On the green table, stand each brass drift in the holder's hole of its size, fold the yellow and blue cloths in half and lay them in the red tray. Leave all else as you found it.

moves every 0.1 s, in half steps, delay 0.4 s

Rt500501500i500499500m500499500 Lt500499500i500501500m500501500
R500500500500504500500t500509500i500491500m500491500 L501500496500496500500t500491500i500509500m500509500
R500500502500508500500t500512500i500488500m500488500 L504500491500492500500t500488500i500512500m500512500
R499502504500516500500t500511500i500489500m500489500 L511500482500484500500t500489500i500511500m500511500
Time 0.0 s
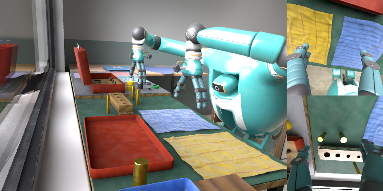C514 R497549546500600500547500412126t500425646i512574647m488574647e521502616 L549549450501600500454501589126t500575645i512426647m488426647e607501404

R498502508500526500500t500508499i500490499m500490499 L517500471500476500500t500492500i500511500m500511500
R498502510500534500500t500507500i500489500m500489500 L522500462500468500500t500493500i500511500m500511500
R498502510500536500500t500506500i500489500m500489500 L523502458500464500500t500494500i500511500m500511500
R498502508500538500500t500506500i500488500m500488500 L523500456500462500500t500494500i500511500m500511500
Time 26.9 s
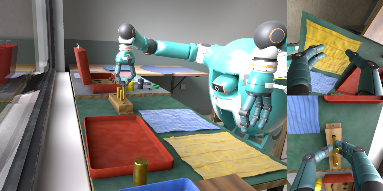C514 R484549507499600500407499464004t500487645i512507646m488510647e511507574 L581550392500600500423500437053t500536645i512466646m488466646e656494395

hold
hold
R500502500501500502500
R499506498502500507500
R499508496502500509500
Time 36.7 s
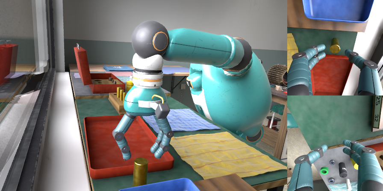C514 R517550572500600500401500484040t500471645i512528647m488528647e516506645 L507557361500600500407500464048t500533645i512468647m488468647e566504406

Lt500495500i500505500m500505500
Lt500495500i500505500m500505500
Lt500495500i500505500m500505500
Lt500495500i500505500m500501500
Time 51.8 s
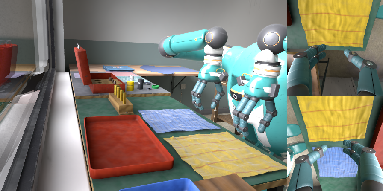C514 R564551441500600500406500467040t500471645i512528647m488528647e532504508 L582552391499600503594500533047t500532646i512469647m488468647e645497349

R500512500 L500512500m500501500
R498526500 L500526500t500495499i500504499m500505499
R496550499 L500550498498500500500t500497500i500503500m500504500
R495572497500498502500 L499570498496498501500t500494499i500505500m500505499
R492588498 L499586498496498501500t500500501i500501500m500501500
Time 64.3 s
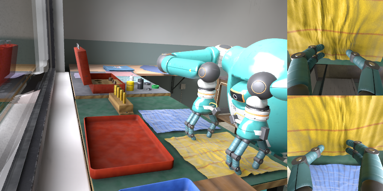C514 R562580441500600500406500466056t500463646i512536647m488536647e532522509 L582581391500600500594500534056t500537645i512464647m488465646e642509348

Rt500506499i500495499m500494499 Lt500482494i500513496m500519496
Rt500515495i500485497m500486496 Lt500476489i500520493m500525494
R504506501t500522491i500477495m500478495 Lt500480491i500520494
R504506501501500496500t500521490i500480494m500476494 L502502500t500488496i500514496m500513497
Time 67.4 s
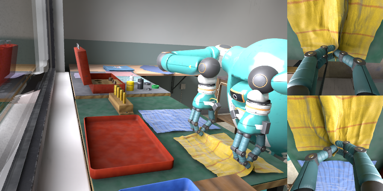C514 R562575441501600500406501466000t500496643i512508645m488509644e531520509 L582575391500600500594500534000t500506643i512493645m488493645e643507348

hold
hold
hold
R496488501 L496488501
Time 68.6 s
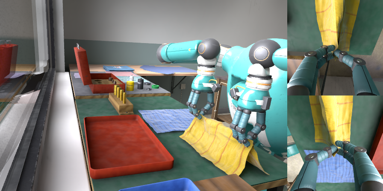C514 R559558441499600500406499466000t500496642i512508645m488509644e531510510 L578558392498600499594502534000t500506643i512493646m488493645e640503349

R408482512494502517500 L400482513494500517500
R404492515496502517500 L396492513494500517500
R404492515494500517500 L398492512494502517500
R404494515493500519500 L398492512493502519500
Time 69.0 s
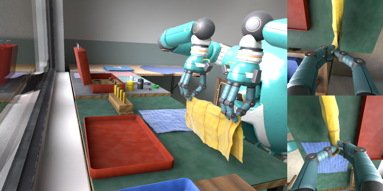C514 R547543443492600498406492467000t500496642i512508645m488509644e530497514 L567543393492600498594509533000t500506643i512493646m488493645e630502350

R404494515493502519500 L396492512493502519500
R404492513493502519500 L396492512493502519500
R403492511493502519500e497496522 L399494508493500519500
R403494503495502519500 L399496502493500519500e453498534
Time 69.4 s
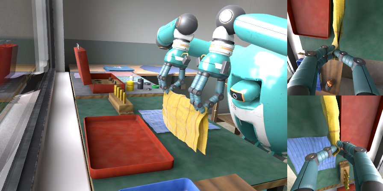C514 R527540445480598494407479468000t500496643i512508645m488509644e529496522 L544540396480598494592521532000t500506643i512493646m488493645e613505356

R405498493495500519500 L401498492493500521500
R410500482493500521500 L404498480492500523500
R409508476493500521500 L408506473493502521500
R408508471493500521500 L409508469493502521500
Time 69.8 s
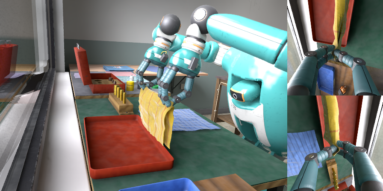C514 R505539448467594489411466471000t500496643i512508645m488509644e528496528 L522538399467594490589534530000t500506643i512492646m488493645e600506364

R413508470493500521500 L411508468494500523500
R411506470492500523500 L409508467494500523500
R415508471493500521500 L413510468493500521500
R426518476493500519500 L424516473493500521500
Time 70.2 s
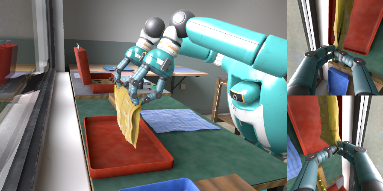C514 R485539445454588486417452473000t500496643i512508645m488509644e528498526 L501538395455588485583548527000t500506643i512492646m488493645e592507370

R447528483494500517500 L447524481494500517500
R493536496 L491536494
R533544508500500500500 L531544508500500502500
R552548515e490514541 L552548515500500498500
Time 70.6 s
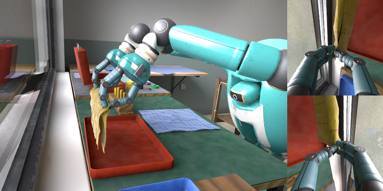C514 R465540439442579482425439476000t500496643i512508645m488509644e529502518 L481540389442579481575561525000t500506643i512492646m488493645e585509377

R555548518501500496500e491512537 L553548517503500497500
R553548517501500494500 L551548517503500495500
R550546516502500492500 L550546516501500494500
R548546516502500490500 L550546514502500492500
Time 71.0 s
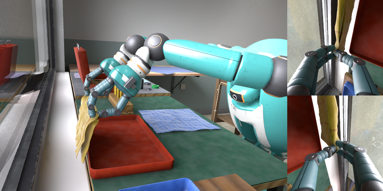C514 R462548438437575480429434477000t500496643i512508645m488509644e528507518 L478547388437575479571567523000t500506643i512492646m488493645e585514377

R546542515502500490500 L546542515502500490500
R546542513504500491500 L544542515503500488500
R544540513505500489500 L542540514505500489500
R542536514503500488500e498508508 L542538512505500489500
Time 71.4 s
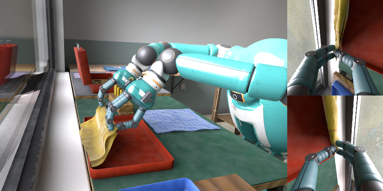C514 R473558441439577481427436476000t500496643i512508645m488509644e526510525 L489557392439577480573564524000t500506643i512492646m488493645e592518370

R538532513503500488500 L540534514505500489500
R536528513505500489500 L536528513503500488500
R533526510505500489500 L531524510503500488500
R523518506502500490500 L523518508502500490500
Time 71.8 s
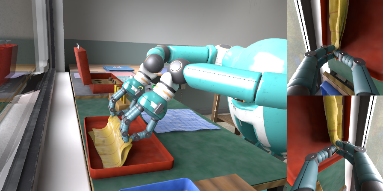C514 R483567445445582483422442475000t500496643i512508645m488509644e526514529 L499566395445581482577558525000t500506643i512492646m488493645e596521367

R516512504502500492500 L515512506501500494500
L508506502501500496500
hold
hold
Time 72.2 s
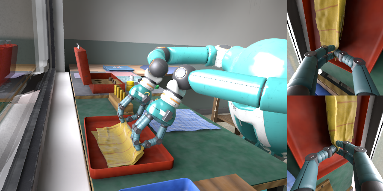C514 R491573448452586485418449474000t500496643i512508645m488509644e526516530 L507573397452586484582551527000t500506643i512492646m488493645e598523365

hold
R502500500t500507496i500493497m500495498 L500498502t500491495i500509496m500507497
R504500501t500496500i500503500m500503501 L501498502t500503499i500498499m500497500
R506498501t500482502i500514501m500513502 L506498501t500516502i500486501m500486502
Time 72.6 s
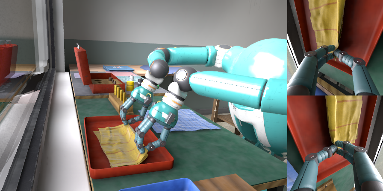C514 R493575448454588486416452473000t500496643i512508645m488509644e526517531 L509575398455588485583548527000t500506643i512492646m488493645e599523365

R507496504500500498500t500478503i500518502m500517503 L510498502502500499500t500521502i500482501m500482501
R511492505501500496500m500514502 L514494503503500497500i500484501m500484501
R517486506501500494500 L515486506503500495500m500492500
R519470505502500492500 L517470506502500492500
R518456509502500490500i500501500 L520454509502500490500
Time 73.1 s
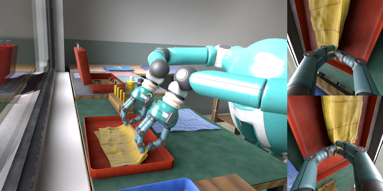C514 R494575448455588486416452473003t500491643i512511645m488512645e526516531 L510574398455588485583548527003t500509643i512490645m488489645e599523365

R525448525503500488500e499464522 L527446525505500489500
R534448545503500486500 L534448545505502487500
R541454568503500486500 L539456569503502486500
R545462585506500485500 L545462585504500484500
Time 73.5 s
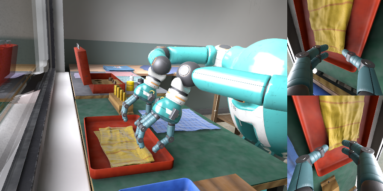C514 R498571449458590487414456473035t500474645i512525647m488525647e526515532 L513571399458590487585544528035t500527645i512475646m488475646e599521364

R547466594506500485500 L547466594504500484500
R549468594506500485500 L547466594504500484500
R551472593506502485500 L549472592506500485500
R553476593506502485500e523476582 L551476593506502485500
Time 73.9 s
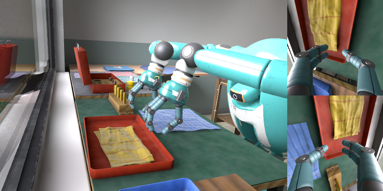C514 R505560458466593489411464472036t500473646i512525647m488525647e525508540 L520560408466593490589536529036t500527645i512474646m488475646e597515366

R555484594507500481500e529476581 L553484593506502483500e462474544
R558490592507500481500e534480580 L556488592507500481500e466460545
R560496593507502479500 L558492590507500481500e471460544
R559498589507502479500 L557498588507502481500e470478546
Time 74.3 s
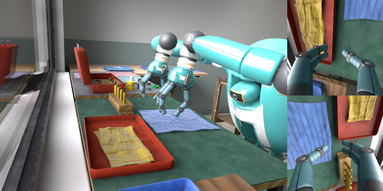C514 R515553478476597492408475471036t500473646i512525647m488525647e528503558 L531553428476597493592525530036t500527645i512474646m488475646e589512373

R553498577505500481500 L553500579507502481500e470498548
R543500566504500484500 L543500566506500485500
R523502539 L524500537504500491500
R509506513503500497500 L509504513
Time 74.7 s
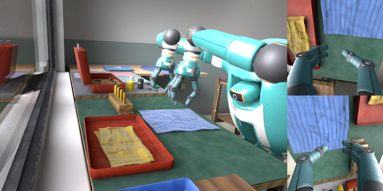C514 R528551499489599497405489470036t500473646i512525647m488525647e535499575 L544550448489599497595512530036t500527645i512474646m488475646e581505383

hold
L498502500
hold
R500500502
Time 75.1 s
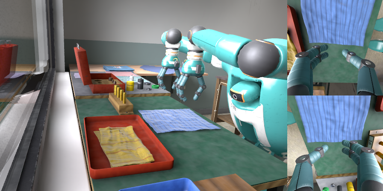C514 R537551513499600499404499471036t500473646i512525647m488525647e544496588 L553550462499600500596501529036t500527645i512474646m488475646e576505391

R500502500t500496500i500504500m500504500 L500502500t500505500i500495500m500495500
R500512500t500491500i500509500m500509500 L500512500t500509500i500491500m500490500
R500526502i500509500m500509500 L500528500
R501548504500502500500 L500552502498502500500
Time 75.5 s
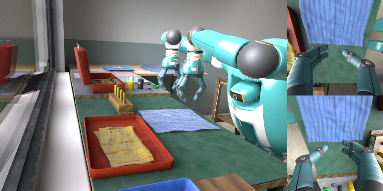C514 R538551513500600500404500470036t500473646i512525647m488525647e543497587 L553551462500600501596500529036t500527645i512474646m488475646e576505391

R501570504500504500500 L499572504
R501586504500504500500 L499588504500504502500
R499588504498504500500 L501590502500504502500
R500576502 L501578502
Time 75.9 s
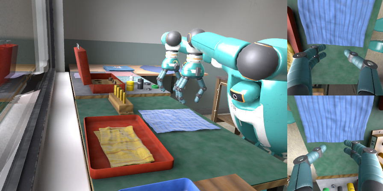C514 R538554513500600500404500470049t500466646i512532647m488532647e543498587 L553554462500600501596500529050t500534645i512467646m488467646e576507391

R500554502 L500556502
R500532500 L500534500
R500516500 L500516500
hold
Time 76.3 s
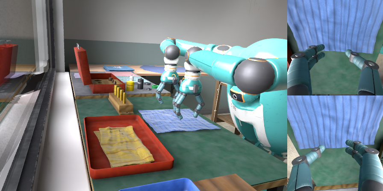C514 R538571514500600500404500473053t500464646i512535647m488535647e543505588 L553571463500600500596500527054t500536645i512465646m488465646e576517391

L500502500
hold
hold
R500500500 L500502498
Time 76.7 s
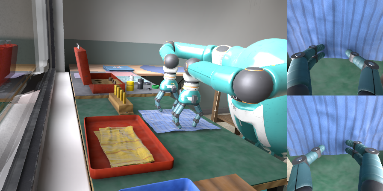C514 R538579514500600499404500473054t500464646i512535647m488535647e542508588 L553579463499600500596501527054t500536645i512465646m488465646e576522391

R500504500 L500504498
R500506500 L500506500
R500508500 L500508500
R500506500 L500508500
R500508500 L500510500
Lm500500501
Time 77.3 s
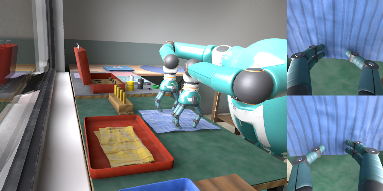C514 R538580514500600499404500473054t500464646i512535647m488535647e542509588 L553580463499600500596501527054t500536645i512465646m488465646e576522391

Lt500500501
hold
Li500499501
Rt500499500 Lt500501501
Rt500508500i500492500m500492500 L500508500t500492500i500508500m500508500
Rt500512500i500488500m500488500 Lt500488500i500512500m500512500
R500506500t500509500i500488500 L500508500i500512500
Rt500499500i500489500m500488500 Lt500498500i500501500m500501500
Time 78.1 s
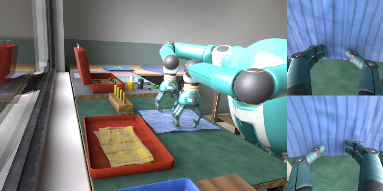C514 R538580514500600499404500473054t500464645i512535647m488535646e542509588 L553580463499600500596501527054t500536645i512465647m488465646e576522391

Rt500511497i500493498m500492498 L498506500t500487497i500507498m500509498
R498506500t500522494i500488496m500486496 Lt500477492i500514495m500517495
Rt500531489i500484493m500481493 Lt500471489i500520493m500522494
Rt500523491i500485494m500481494 L500504500t500478491i500517494m500519494
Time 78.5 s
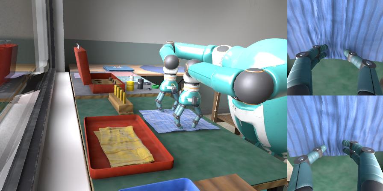C514 R538580514500600500404500473041t500468646i512525647m488527647e542509588 L554580463500600500596500526041t500531646i512475647m488470647e576522391

R502502500t500513495i500488497m500487496 L500502500t500488496i500511497m500513497
R500504500t500502502i500496501m500495500 L500504500t500498502i500504501m500505500
R500506500t500495505i500501503m500501503 L500506500t500503504i500501502m500500502
R500508500t500493505i500503503m500503503 L500508500t500505504i500500502m500499502
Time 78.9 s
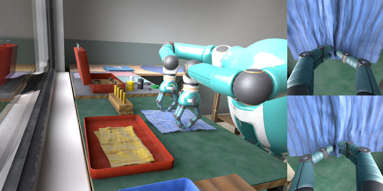C514 R538581514500600499404500473004t500491639i512511642m488512642e542509588 L553581463500600500596500527003t500508638i512489642m488486642e576523391

Rt500492506i500503503m500504503 Lt500506505i500499502m500498503
Rt500492505i500503502 Lt500507505i500498502m500497503
Rt500495503i500503502m500504502 Lt500507504m500497502
R500506502t500495503i500504502m500504503
Rm500505503 Li500498502
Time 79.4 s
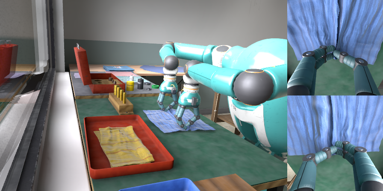C514 R538581514500600499404500473000t500496638i512507643m488507643e542509588 L553581463499600500596501527000t500505639i512492643m488490643e576523391

Rt500495503 Lt500506504m500496502
Ri500504502 Lt500507504i500497502
Rt500497502i500502502m500503502 Lt500504503i500499501m500498502
Rt500502500i500498500m500499501 Lt500497499i500503499m500502500
Rt500508497i500493498m500494499 Lt500491496i500508497m500507498
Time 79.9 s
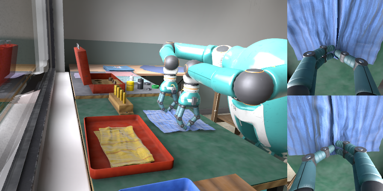C514 R538581514500600499404500473000t500490643i512508644m488508644e542509588 L553581463499600500596501527002t500509643i512491645m488490644e576523391

Rt500511495i500491496m500492497 Lt500489495i500510496m500509497
Ri500491497
Rt500509496m500493497
Rm500496499
Rt500508497i500492497m500496499
Lt500491496
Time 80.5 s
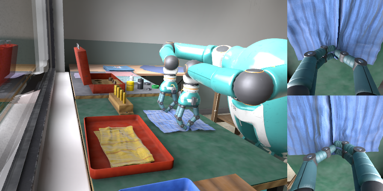C514 R538581514500600499404500473000t500494642i512505644m488504643e542509588 L553581463499600500596501527000t500507642i512493644m488491644e576523391

L502508500
R500502502t500508496i500491497m500495498 L502504500
R500496502 L502498500
R500484502 L502486500t500490496
R500472500t500509496i500491496 L500472498i500509497
R500462500 L500462498m500507497
R500460500i500491496m500494498 L500458500t500490495i500510496m500508497
R500466500 L500466500
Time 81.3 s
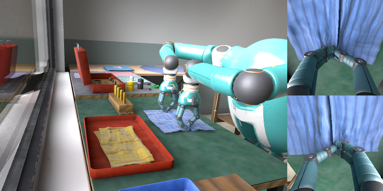C514 R538580514500600499404500473000t500496642i512505645m488502643e542509588 L553581463499600500596501527000t500506642i512493644m488493644e576522392

R500476500 L500476500
R500486500t500509496i500490496 L500486500i500510496m500508497
R500494500 L498494500
Rm500493497
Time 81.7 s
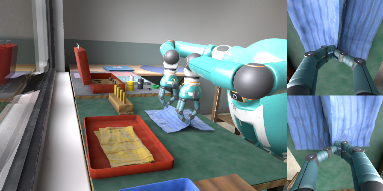C514 R538573514500600499404500474000t500496642i512504645m488502643e543506588 L553573463499600500596501527000t500506643i512493645m488493644e576518391

Rt500510495i500490495 L500500500t500489495
Li500510496
hold
R500498500 L500498498m500509496
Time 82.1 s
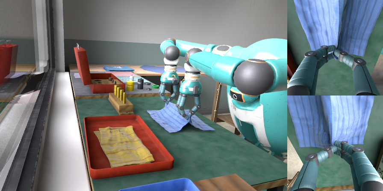C514 R538569514500600499404500473000t500496642i512504645m488502644e543504589 L553570463499600500596501527000t500506643i512493645m488493645e576516392

R499490498 L499490496i500511495
R495478495 L496478493
R491462487500500502500 L491462487500500502500
R488446483499500504500 L488444483499500504500
R483430477499500506500 L485428478499500506500
R480420472499500506500 L482420473497500505500
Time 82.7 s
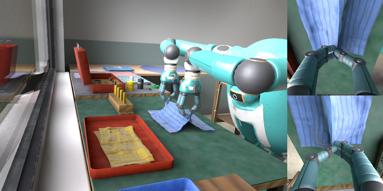C514 R537568513500600499404500473000t500497642i512504645m488502644e543504588 L553568463499600500596501527000t500506643i512493645m488493645e576516391

R474420463499498506500e479474462 L476420465497500505500e514442483
R467430451498498508500m500492497e473478450 L466428455498498508500e522434479
R456452436497498512500i500491496e468488439 L456448438497498512500e528452468
R447472423496498516500 L446470425494498515500e529476464
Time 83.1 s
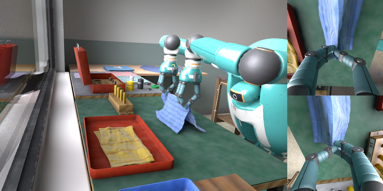C514 R534555509497600498404496474000t500497642i512504645m488502644e541501585 L550555459496600499596504527000t500506643i512493645m488493645e577509389

R446484425496500516500 L446484427494498515500
R468492455498500510500t500509495 L467492457
L493500488
hold
